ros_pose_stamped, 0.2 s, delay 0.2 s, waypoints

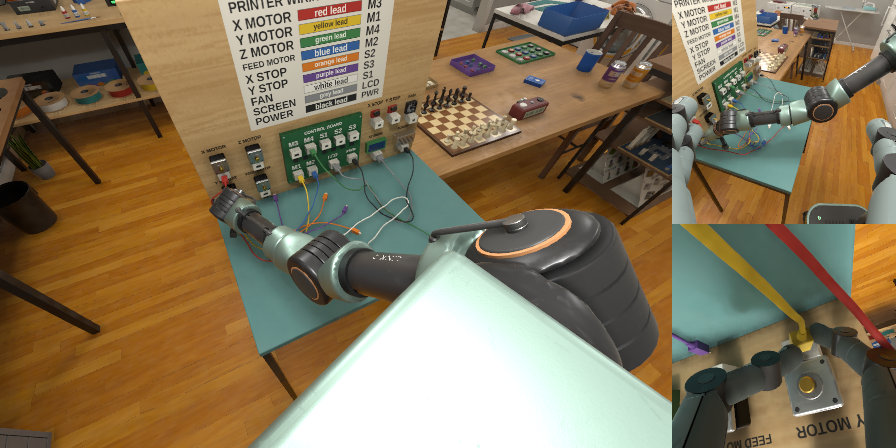R 756 -248 64, 63 -27 -73, 57 80 19, 20, tips 0 5 134, 12 26 149, -12 57 147. L 431 128 554, 0 -96 -29, -100 0 0, 126, tips 0 75 145, 12 -74 147, -12 -74 147. Base. Camera 109 -51 746, 45 -42 -78, -68 -73 0
right_pose: {position: {x: 0.7559, y: -0.2484, z: 0.0637}, orientation: {x: 0.314, y: 0.875, z: -0.022, w: 0.368}}
right_gripper: {position: 0.0199}
right_thumb: {thumb_x: 0.0000, thumb_y: 0.0048, thumb_z: 0.1339}
right_index: {index_x: 0.0115, index_y: 0.0264, index_z: 0.1486}
right_middle: {middle_x: -0.0115, middle_y: 0.0572, middle_z: 0.1469}
left_pose: {position: {x: 0.4308, y: 0.1280, z: 0.5540}, orientation: {x: 0.568, y: -0.567, z: 0.420, w: 0.422}}
left_gripper: {position: 0.1261}
left_thumb: {thumb_x: 0.0000, thumb_y: 0.0751, thumb_z: 0.1455}
left_index: {index_x: 0.0115, index_y: -0.0741, index_z: 0.1465}
left_middle: {middle_x: -0.0115, middle_y: -0.0741, middle_z: 0.1465}
base: {forward: 0.0000, left: 0.0000, turn_left: 0.000}

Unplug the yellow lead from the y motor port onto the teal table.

right_pose: {position: {x: 0.7571, y: -0.2479, z: 0.0650}, orientation: {x: 0.313, y: 0.876, z: -0.024, w: 0.366}}
right_gripper: {position: 0.0396}
right_thumb: {thumb_x: 0.0000, thumb_y: -0.0217, thumb_z: 0.1408}
right_index: {index_x: 0.0115, index_y: 0.0176, index_z: 0.1447}
right_middle: {middle_x: -0.0115, middle_y: 0.0577, middle_z: 0.1468}
left_pose: {position: {x: 0.4311, y: 0.1279, z: 0.5539}, orientation: {x: 0.569, y: -0.567, z: 0.420, w: 0.422}}
base: {forward: 0.0004, left: 0.0005, turn_left: 0.000}
